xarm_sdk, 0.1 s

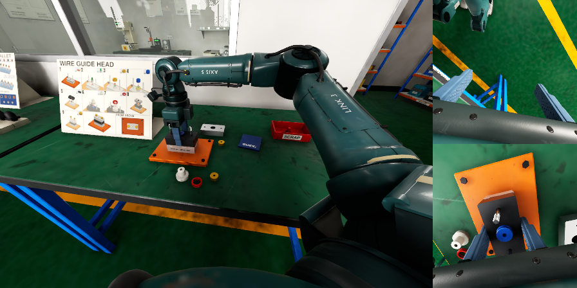R 526 -130 62, 0 0 -100, 80 -60 0, 52. L 265 388 240, 0 0 -100, 0 100 0, 110. Base. Head -28 37. Camera 106 -41 344, 70 -37 -60, -47 -88 0
right.set_servo_cartesian([525.7, -129.9, 62.5, -179.8, -0.1, 53.3])
right.set_gripper_position(399)
left.set_servo_cartesian([264.5, 387.7, 239.9, 179.9, 0.0, 180.0])
left.set_gripper_position(850)
base.move(0.0, 0.0, 0.0)
head.move(-28.0, 37.0)

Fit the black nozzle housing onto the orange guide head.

right.set_servo_cartesian([524.4, -130.3, 59.9, -179.8, -0.1, 53.4])
right.set_gripper_position(322)
left.set_servo_cartesian([264.3, 387.5, 240.1, 179.9, 0.0, 180.0])
base.move(-0.2, -0.1, 0.0)
